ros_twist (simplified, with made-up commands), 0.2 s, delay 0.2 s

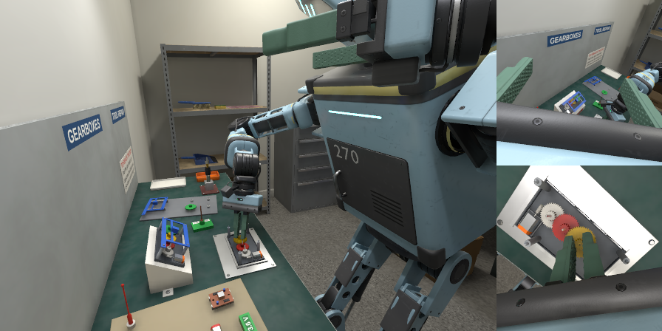R 391 -137 48, 19 24 -95, 79 -61 0, 10. L 403 201 499, 56 -83 -7, -83 -55 -6, 110. Base. Camera 560 470 460, -30 -91 -30, -95 32 -2

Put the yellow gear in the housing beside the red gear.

right_twist: {linear: {x: 0.000, y: 0.000, z: 0.000}, angular: {x: 0.00, y: 0.00, z: 0.00}}
right_gripper: {position: 0.008}
left_twist: {linear: {x: 0.000, y: 0.000, z: 0.000}, angular: {x: 0.00, y: 0.00, z: 0.00}}
left_gripper: {position: 0.110}
cmd_vel: {linear: {x: 0.000, y: 0.000}, angular: {z: 0.00}}
